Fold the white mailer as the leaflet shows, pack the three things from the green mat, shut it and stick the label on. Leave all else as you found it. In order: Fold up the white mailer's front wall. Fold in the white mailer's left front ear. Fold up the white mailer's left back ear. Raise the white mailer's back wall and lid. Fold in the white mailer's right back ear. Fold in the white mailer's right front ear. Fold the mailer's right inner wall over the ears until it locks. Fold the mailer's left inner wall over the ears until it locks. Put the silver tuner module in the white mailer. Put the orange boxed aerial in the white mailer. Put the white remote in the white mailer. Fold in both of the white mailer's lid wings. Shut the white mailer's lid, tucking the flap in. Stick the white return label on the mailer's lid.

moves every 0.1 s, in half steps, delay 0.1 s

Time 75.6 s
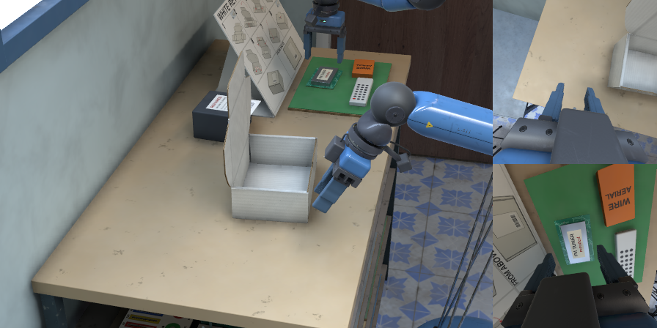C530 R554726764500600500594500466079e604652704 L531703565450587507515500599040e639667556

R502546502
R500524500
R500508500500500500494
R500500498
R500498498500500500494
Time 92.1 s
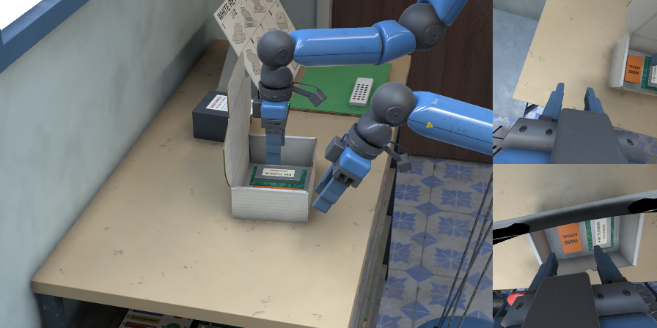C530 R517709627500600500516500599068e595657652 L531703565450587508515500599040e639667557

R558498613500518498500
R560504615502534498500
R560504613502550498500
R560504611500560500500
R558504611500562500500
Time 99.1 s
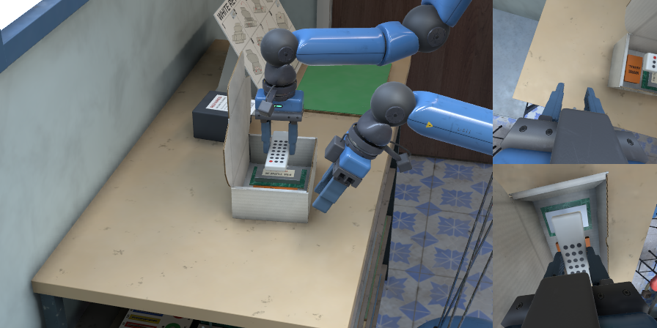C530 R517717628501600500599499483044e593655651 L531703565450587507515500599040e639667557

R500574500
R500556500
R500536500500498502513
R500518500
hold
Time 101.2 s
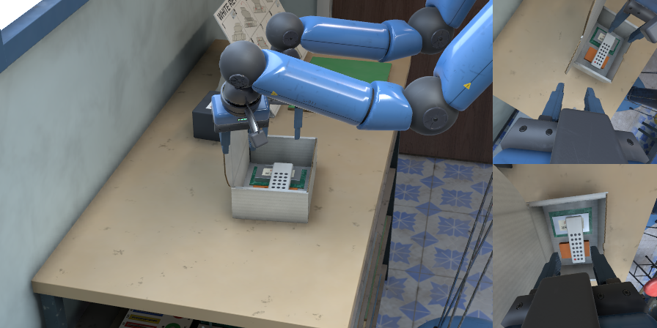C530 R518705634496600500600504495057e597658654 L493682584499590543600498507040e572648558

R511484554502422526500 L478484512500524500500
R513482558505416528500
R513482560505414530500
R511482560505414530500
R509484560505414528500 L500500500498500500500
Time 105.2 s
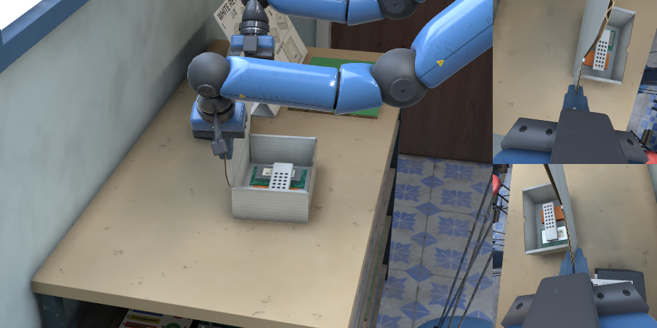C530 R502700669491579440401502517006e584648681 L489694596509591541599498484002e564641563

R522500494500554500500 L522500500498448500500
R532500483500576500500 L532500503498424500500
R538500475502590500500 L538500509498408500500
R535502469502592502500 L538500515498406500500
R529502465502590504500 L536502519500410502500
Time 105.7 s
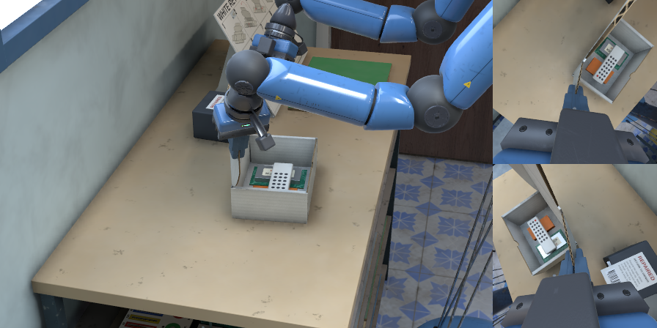C530 R508699666462580454424502565006e607662673 L495694596486591539593499537002e582655563

R521502466500586504500 L528502523500416502500
R511502466500580502500 L520500526500422500500
R505502466498574502500 L515502528502426498500
R501502468498568504500 L511502528502432500500
R504506474500558508500 L512504524502442506500
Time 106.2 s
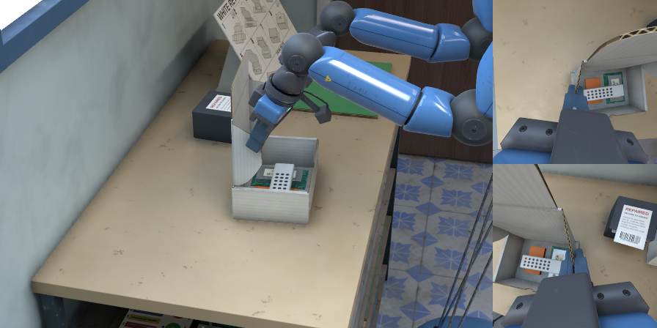C530 R513699657439579496493500600006e627667664 L502694602460590517539500592002e598662567

R510512484502532520500 L520510512506468518500
R520520492505510532500 L528518501507492532500
R526524496507502540500 L536524497507500538500
R526528498507500542500 L536526495507500540500
R522528498507498540500 L530528495507502540500
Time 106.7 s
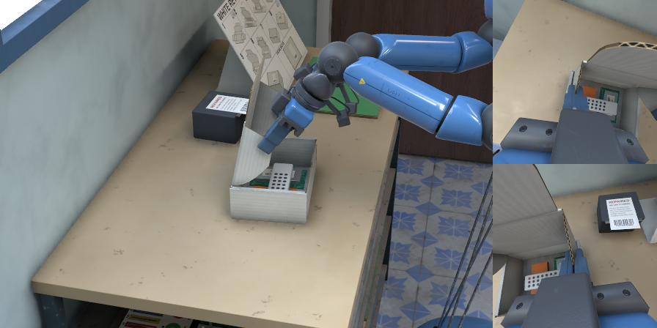C530 R517703653421559517521501598006e642668666 L509698604435576509513499599002e620667561

R518528498507500538500 L524528498507502538500
R512526498507500534500 L518526498507500534500
R510526496507500530500 L516524498505500530500
R508518496504500522500 L512516500502500520500
L508506500502500508500
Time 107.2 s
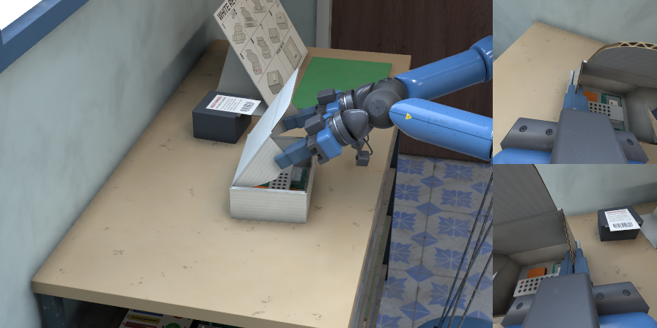C530 R521709653407531519520502598006e647667668 L515704603415552513514498599002e633668554

R502504500 L502500502
hold
L500500502500502500524
hold
hold
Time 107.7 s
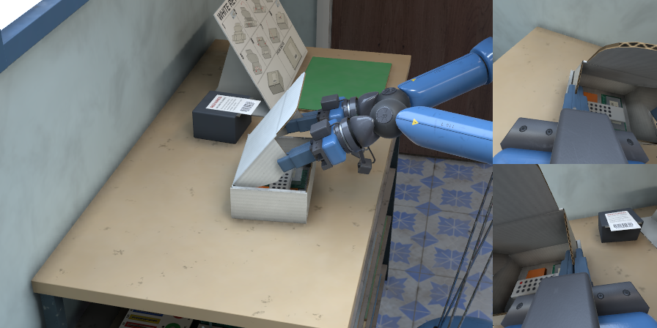C530 R522710652406527519520502598006e647667668 L516705603413548513514498599002e634668553

hold
hold
hold
hold
L516490494
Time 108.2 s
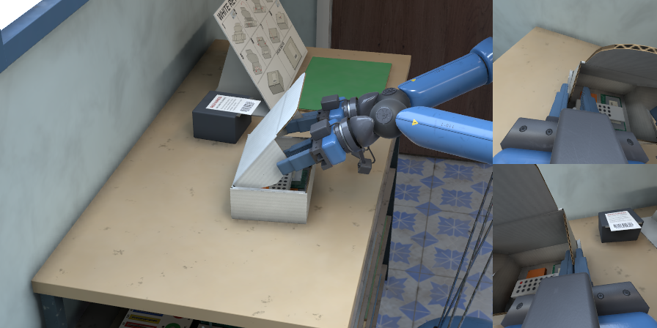C530 R522710652405527518520502598006e647667668 L516705603413548514514498599026e634668553

L540476483
L539462471482504496500
L519454462456512491500
L495452456442518487500
L479452454440522483534
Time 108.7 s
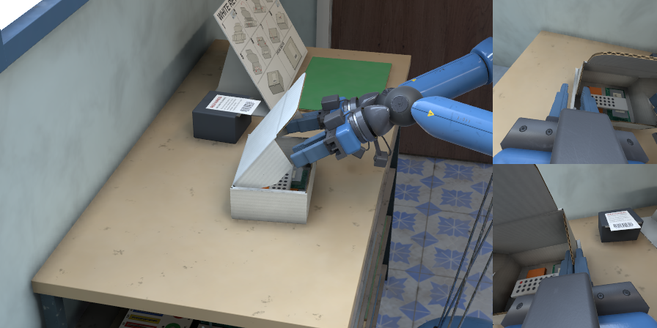C530 R522710652406527519520502598006e647667668 L522698597416553509519512597026e640667550

L469452459444526479500
L463450465446530479500
L460448479448540479500
L458446499450548477500
L456444513454556475500
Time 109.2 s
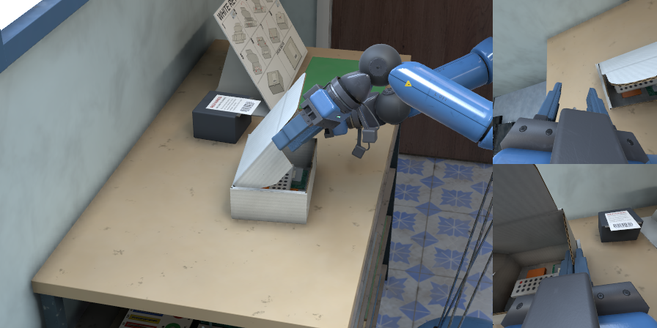C530 R522710652406527519520502598006e648667668 L513683587429570500553554565060e622668560

L456446519455564473500
L467456531455576471500
L483470548457586469500
L499482560470566475500
L511494568486530488500
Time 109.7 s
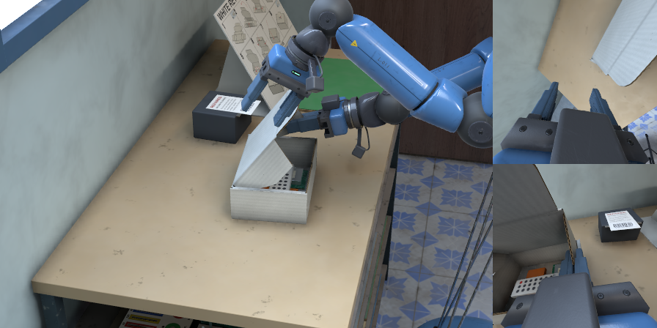C530 R522710652406527519520502598006e648667668 L505671597452588508587548492060e596661569

L517502570
L519504570
L519504570
L517504568
L517504570
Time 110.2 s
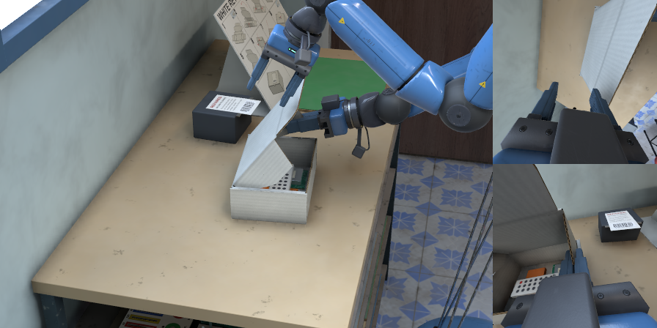C530 R522710652406527519520502598006e647667668 L510671614455589508588545484060e595660575

L517504570
L525510548
L534522515500500498500
L538534497500502494500
L536542493500502492500
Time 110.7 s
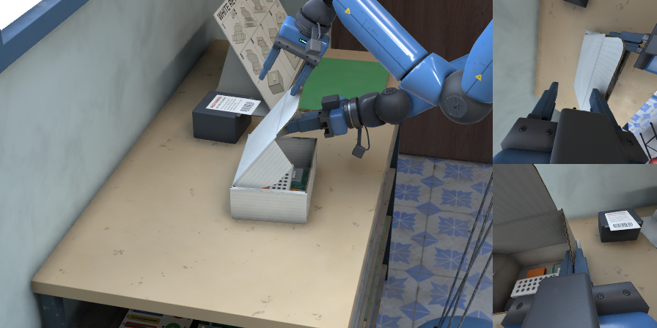C530 R522710652406527518520502598006e648667668 L516674628456589507588545485060e598660580

L526550494500500490500
L516558496498500490500
L502560500498500490500
L490556502498500490497
L482546502500500490500
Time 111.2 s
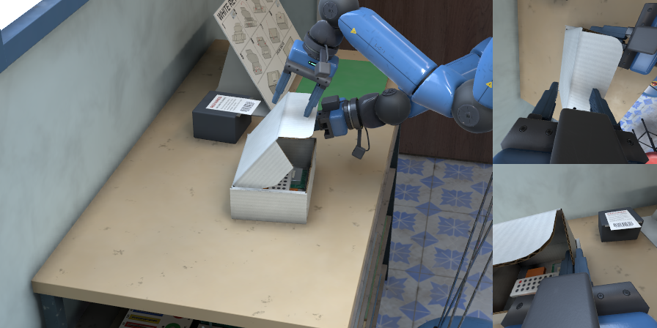C530 R522711652406527518520502598006e647667668 L522687627463593507591537484060e602662577

R498496500500500500500 L478538502500500490483
L482532502498500492500
L486522502500500496500
L494518500500500498500
hold
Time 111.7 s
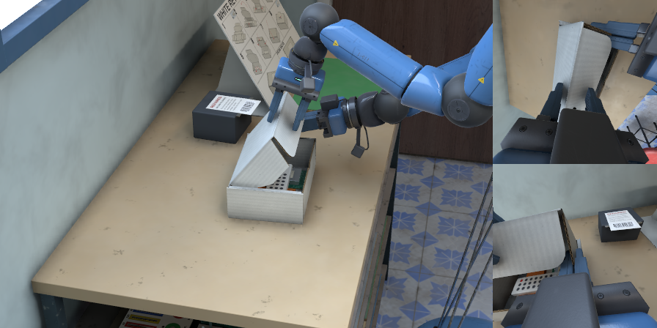C530 R521711653406528519520502598006e647667668 L518696627471595506594530483043e598660579

L500508498500500498497
R502498498 L500508498500500498509
R502498498500500500514 L500508498500500498495
hold
hold
hold
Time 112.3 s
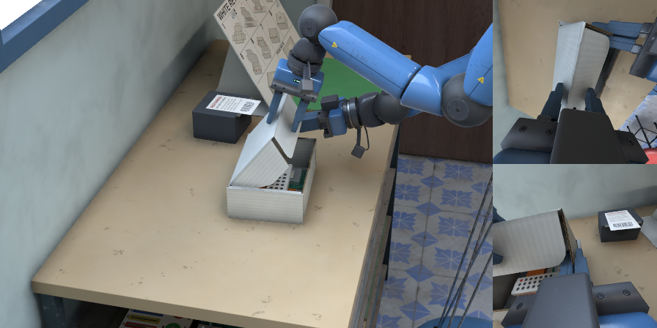C530 R522711653406528519520502598006e647667668 L517696627471595505594530483042e598660579

hold
hold
hold
R512496496500494500500
R534490491500488500500
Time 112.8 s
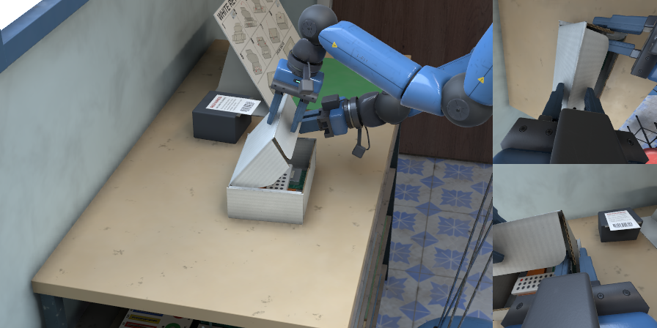C530 R522710653406528518520502598020e648667668 L517697627471595506594530483040e597660579

R548482493500484500500
R550484497500482500510
R538488515518486500500
R523492538546490499500
R511498552562496499500 L500512498502500508500
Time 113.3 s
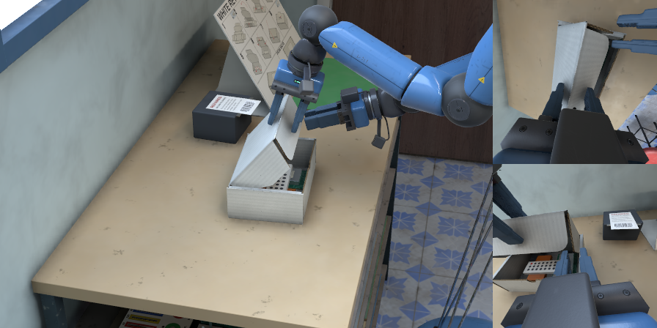C530 R533707652404527507506496600022e660665672 L518697627471596506594529482040e597660579

R509500556568498499500 L506524498504504524500
R507500556570498497500 L512538496507504536500
R503498556568500495500 L518542494509502542500
R495498554568502493500 L520544494509500544500
R485498552568502493500 L516544494509500542500
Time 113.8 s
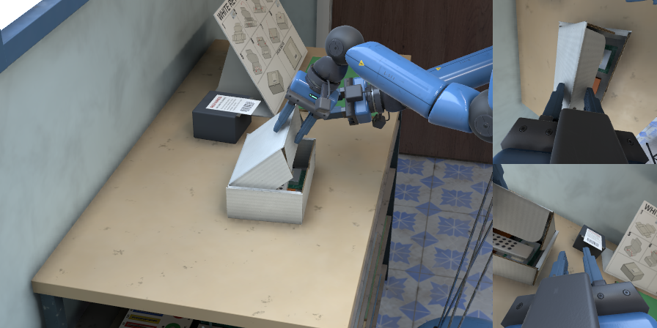C530 R535706667404522520502438578030e664664669 L521703627450586511584551482039e611665571

R473498549566502491500 L512540496509500538500
R465500545566502489500 L508534496507500532511
R459500541568502489500 L508524498502500510500
R457500537566500487500 L510512496496500478523
R455500533548500489500 L514506496491500458500
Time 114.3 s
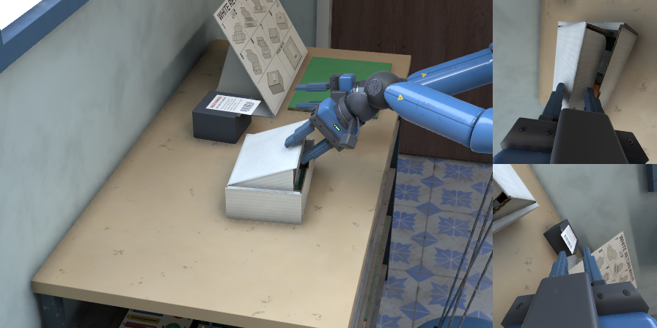C530 R528706680406513532495403525030e656666666 L524712626428568515566574487039e624668561

R455500533520500496500 L518508496489500452533
R466500525 L520506498491500452500
R486500510 L520504498491500456500
R498498502500500500500 L516510498493502464500
L514520498494500474500
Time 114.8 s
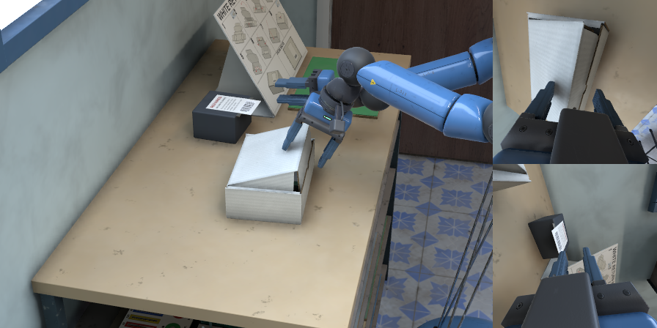C530 R518706687407511534490401504030e646667664 L529714625464593508591537481073e611665570

L510524498496500482500
L506526498498500488500
L504524498498500492500
L502522498
L500514500
